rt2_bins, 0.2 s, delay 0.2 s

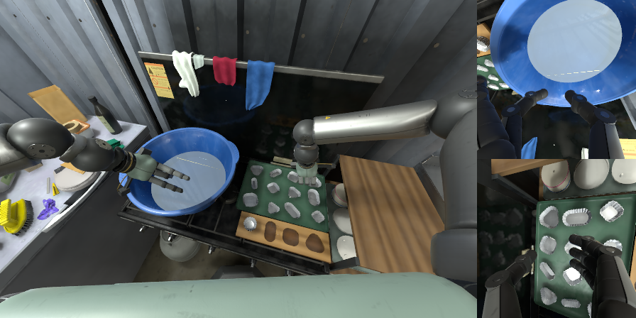R 525 -322 885, 23 -38 -90, -94 16 -31, 53, tips 0 -42 145, 23 29 147, 0 29 147, -23 29 147. L 475 253 1006, 41 -28 -87, 57 82 1, 27, tips 0 23 145, 23 -102 129, 0 -21 146, -23 -103 129. Base. Head -2 50. Camera 131 -1 1477, 64 -2 -77, -3 -100 0

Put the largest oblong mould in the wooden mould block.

0 125 124 119 136 122 85 175 128 125 128 128 127 128 128 128 128 128 127 128 128 128 128 128 128 128 201 128 128 128 128 128 128 128 128 128 128 128 128 128 128 128 128 128
